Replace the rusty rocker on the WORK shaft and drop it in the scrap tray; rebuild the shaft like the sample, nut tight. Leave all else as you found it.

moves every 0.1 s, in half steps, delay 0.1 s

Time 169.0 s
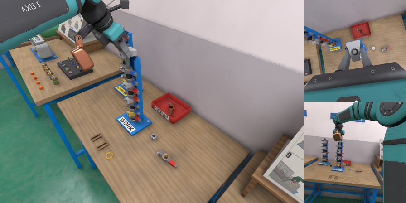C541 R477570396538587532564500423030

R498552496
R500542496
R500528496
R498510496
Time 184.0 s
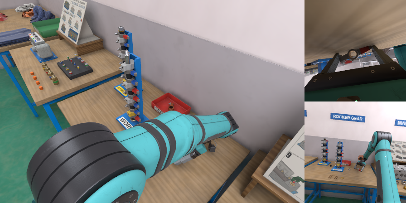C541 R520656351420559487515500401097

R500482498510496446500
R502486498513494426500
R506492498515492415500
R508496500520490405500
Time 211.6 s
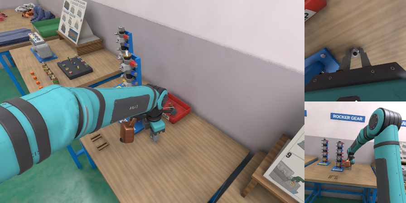C541 R501656371500600500544500410024

hold
R500492498
R500470498
R498440498502500502500
R498408500502498502500
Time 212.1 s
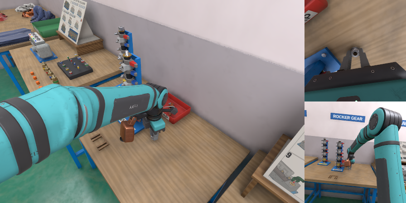C541 R501654371500600500544499410023

R496386500500494500500
R496376502500488500500
R494372504500486500500
R494372504500484500500
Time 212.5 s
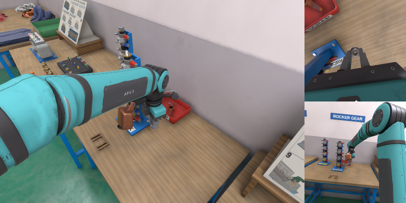C541 R501634371500600500548500412023

R494372504500484500500
R494372504500484500500
R494372502500484500500
R496372504500484500500
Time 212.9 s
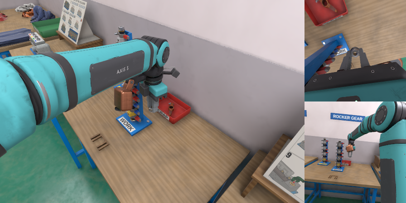C541 R500610372500600500557500417023

R496372504500484500500
R496372504500484500500
R494372504500484498500
R492374506500484500500
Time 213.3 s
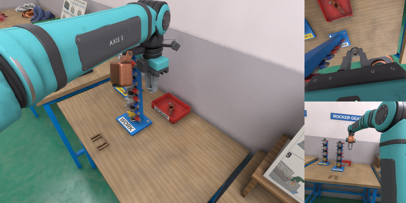C541 R499584373500600500566500425023

R488376512500484500500
R475386525500482500500
R456400542500480500500
R435428563502480500500
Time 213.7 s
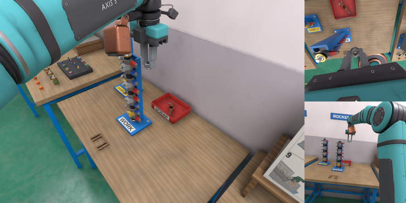C541 R496566376500600500573500431023

R425456579502482500500
R421480581502484500500
R427494573500486500500
R446508552500490500500
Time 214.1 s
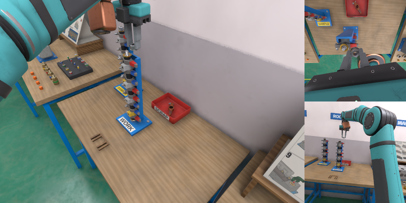C541 R481558392500600500581500441023

R469516529
R486514509
R496506500
hold
